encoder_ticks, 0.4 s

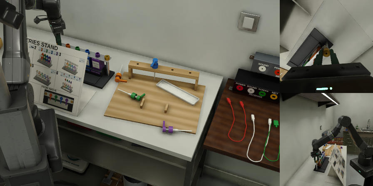R joints 14 48 74 0 58 -112, 596 -199 982, 0 0 -100, 99 14 0, 24. Torso joints 533. Base. Camera -1066 -189 2095, 71 -19 -67, -25 -97 1
2205,2595,2885,2047,2713,779,24,533,0,0,2048

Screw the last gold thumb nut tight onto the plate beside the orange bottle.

2206,2595,2884,2048,2714,969,21,533,0,0,2048
